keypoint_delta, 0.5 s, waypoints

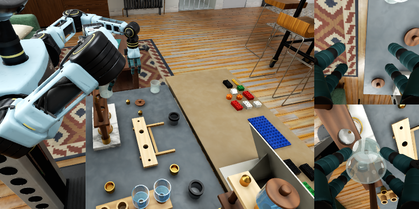R -214 485 666, 1 100 -1, 99 -1 -13, 39, tips 19 -28 130, 19 27 131, -19 27 131, -19 -28 131. L -120 581 964, 0 100 0, 31 0 -95, 61, tips 19 39 131, 19 -39 131, -19 -39 131, -19 39 131. Base. Camera 731, 1 67 75, 100 -2 0

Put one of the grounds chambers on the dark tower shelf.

R459511524513500498484501503t499510498i501484496m501483495r501518495 L500500500501500496498500504t500500500i500500500m500499500r500500500 B500500500
